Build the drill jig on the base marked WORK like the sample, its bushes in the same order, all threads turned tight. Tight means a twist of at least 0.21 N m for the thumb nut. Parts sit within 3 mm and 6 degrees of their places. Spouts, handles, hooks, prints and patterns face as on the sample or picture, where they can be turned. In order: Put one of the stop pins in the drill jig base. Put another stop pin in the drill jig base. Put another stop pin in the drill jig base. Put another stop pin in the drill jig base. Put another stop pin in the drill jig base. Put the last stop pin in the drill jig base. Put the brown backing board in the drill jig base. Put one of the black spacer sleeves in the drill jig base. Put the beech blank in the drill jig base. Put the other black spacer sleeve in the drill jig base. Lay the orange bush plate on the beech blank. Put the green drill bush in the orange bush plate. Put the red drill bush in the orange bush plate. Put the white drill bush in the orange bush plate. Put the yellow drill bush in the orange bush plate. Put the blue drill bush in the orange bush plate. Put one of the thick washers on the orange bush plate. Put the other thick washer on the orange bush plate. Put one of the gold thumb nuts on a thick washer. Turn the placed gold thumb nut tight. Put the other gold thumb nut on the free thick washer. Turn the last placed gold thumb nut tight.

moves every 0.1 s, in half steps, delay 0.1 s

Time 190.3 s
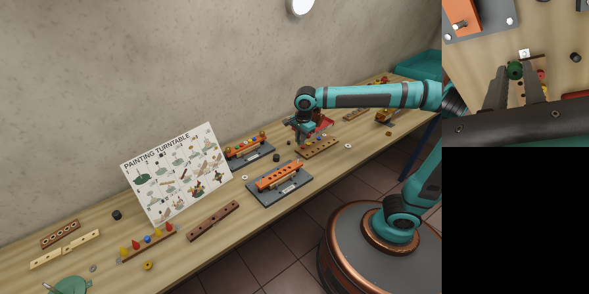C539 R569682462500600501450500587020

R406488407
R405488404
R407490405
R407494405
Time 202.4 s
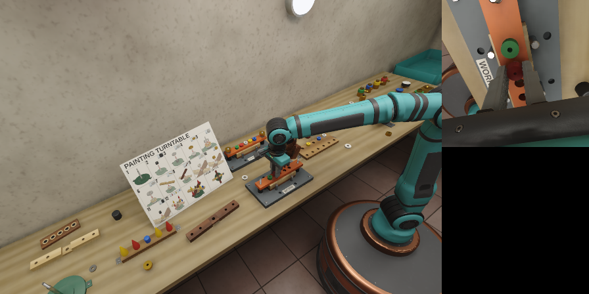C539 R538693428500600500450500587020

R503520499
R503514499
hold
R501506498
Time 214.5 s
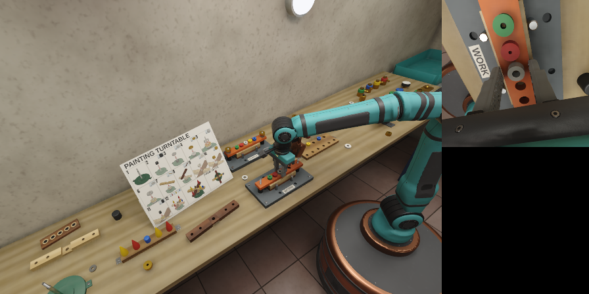C539 R544694431500600500450500587034

R520442521
R541438545
R564450569
R581470591
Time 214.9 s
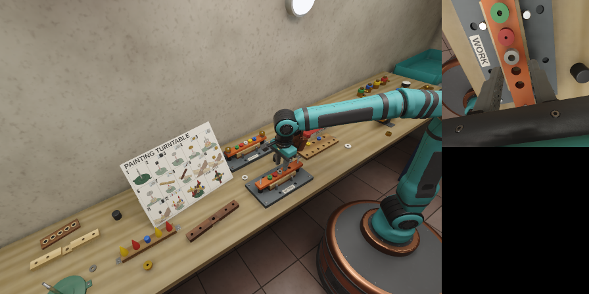C539 R549684438500600500450500587034

R590486600
R592496601
R592502601
R592504601
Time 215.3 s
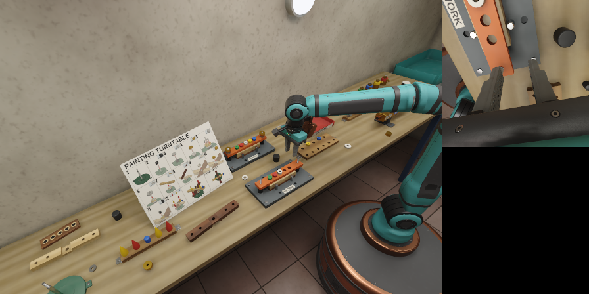C539 R563682453500600499450501587034

R592506601
R592508601
R590514600
R586526598
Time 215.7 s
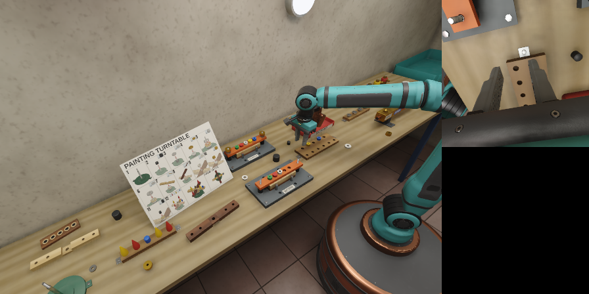C539 R579684472500600499450501587034

R581540591
R566556573
R544566548
R523562525
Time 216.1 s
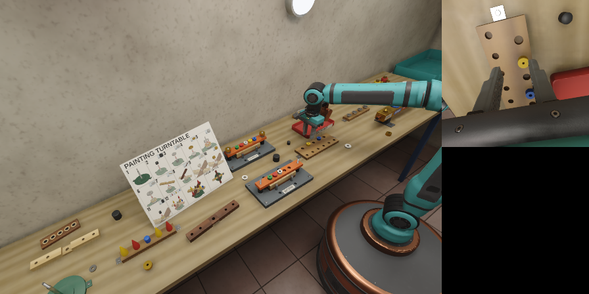C539 R592691487499600499450501587034

R509548508
R504528500
hold
hold
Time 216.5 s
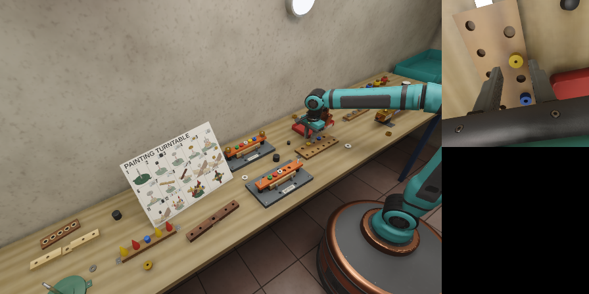C539 R594700489500600500450500587034

hold
R499504497
R499514497
R499526497
R501534498
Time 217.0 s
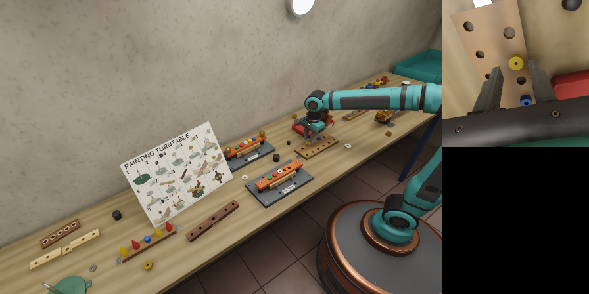C539 R594701489500600500450500587034

R501532498
R501522498
R501510498
hold
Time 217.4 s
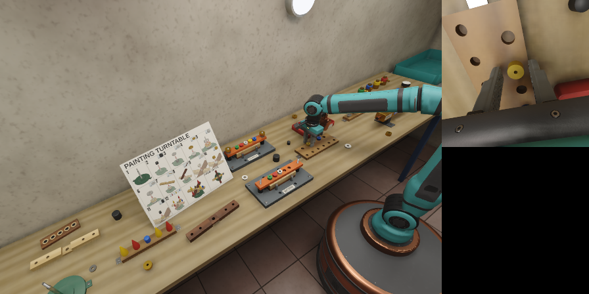C539 R594707489500600500450500587034

hold
hold
R501498498500500500465
hold
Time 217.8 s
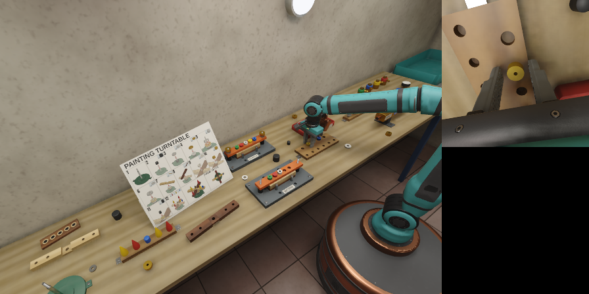C539 R594707489500600500450500587026

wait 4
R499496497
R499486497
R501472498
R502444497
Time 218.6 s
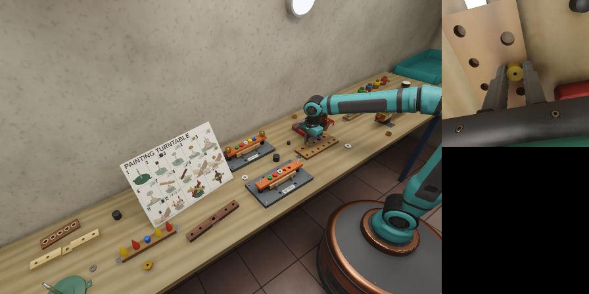C539 R594706489500600500450500587020

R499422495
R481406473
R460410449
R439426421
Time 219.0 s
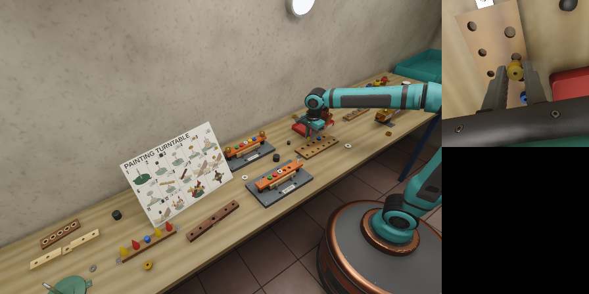C539 R592693487500600500450500587021

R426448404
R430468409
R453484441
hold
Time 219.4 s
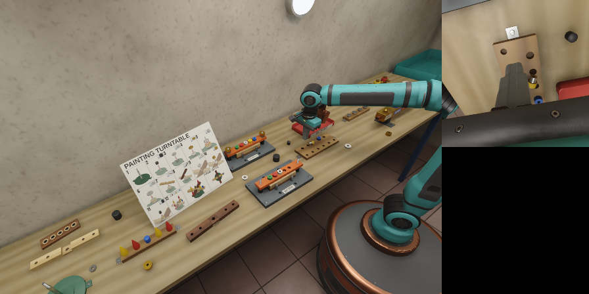C539 R580684472500600500450500587000

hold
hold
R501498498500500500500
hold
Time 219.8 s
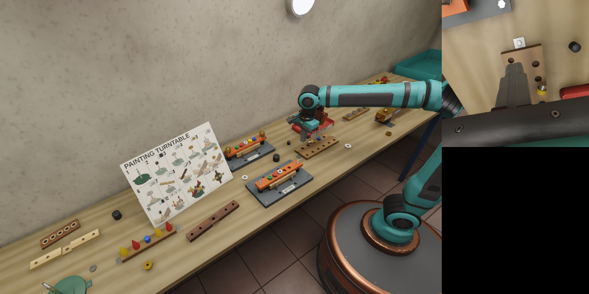C539 R579684471500600500450500587000

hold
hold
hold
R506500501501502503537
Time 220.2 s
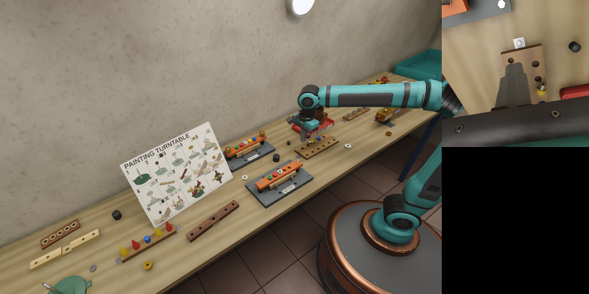C539 R579684471500600500450500587000

R512502507499506506500
R521508519497512514500
R532514529493518521500
R540520540492522528500
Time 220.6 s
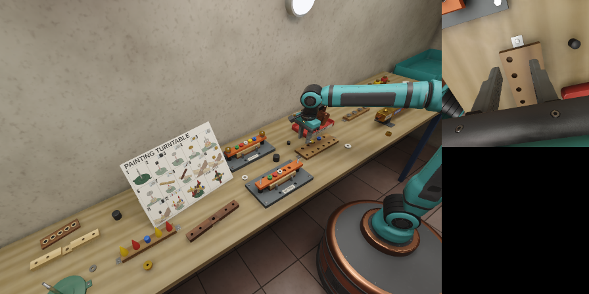C539 R582686474493600498455499589037

R544520542492524530500
R546520545490524531500
R544520546490524530500
R545518546491524531500
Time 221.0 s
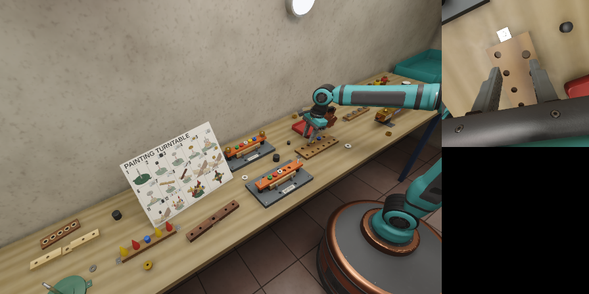C539 R590690482474596494469498595037

R544518546493526529500
R542518541492524529500
R538522538492522525500
R529524528494516519500
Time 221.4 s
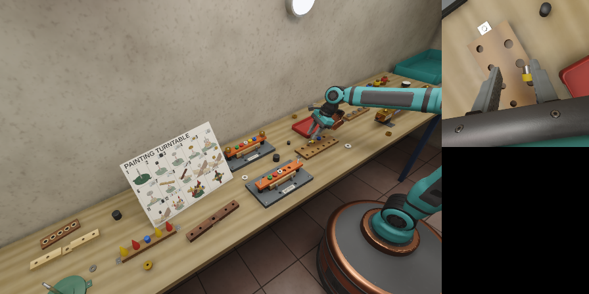C539 R597693490457590493484499599037

R519528519
R509528507
R504522502
R500512498
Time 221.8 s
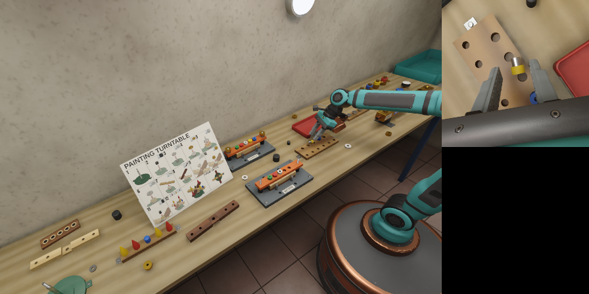C539 R600698493452588494488500599037

R500504498
hold
hold
R500510498
R498520498
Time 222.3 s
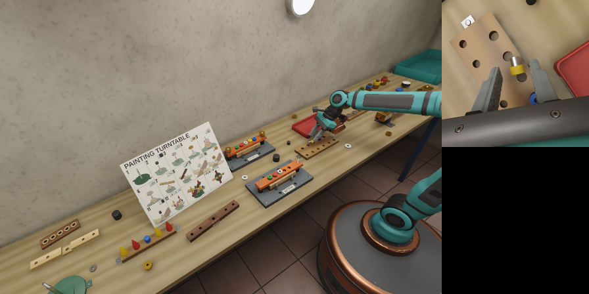C539 R600699493453588494488500599037

R496532498
R496534498
R499530496
R499522496500500502500
